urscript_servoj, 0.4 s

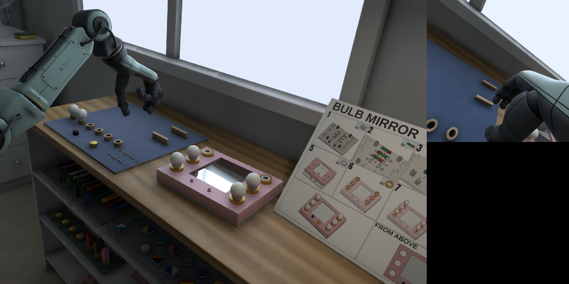R joints -10 3 125 -12 -93 15, 553 59 139, 0 -2 -100, 99 -16 1, 48, tips 19 23 149, 31 89 150, 8 90 150, -13 48 79. Torso joints 616. Base. Camera -21 -716 498, 69 58 -43, 67 -74 9
servoj([-0.1795, 0.0591, 2.1812, -0.2173, -1.6195, 0.2545])
rq_move(149)
set_thumb([0.019, 0.023, 0.149])
set_index([0.031, 0.089, 0.150])
set_middle([0.008, 0.090, 0.150])
set_ring([-0.013, 0.048, 0.079])
set_torso([0.616])
set_base([0.000, 0.000, 0.0000])

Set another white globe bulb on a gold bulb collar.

servoj([-0.3847, 0.0733, 2.1295, -0.2267, -1.5958, 0.3051])
set_thumb([0.019, 0.022, 0.149])
set_ring([-0.013, 0.049, 0.079])
set_base([0.000, 0.000, 0.0002])
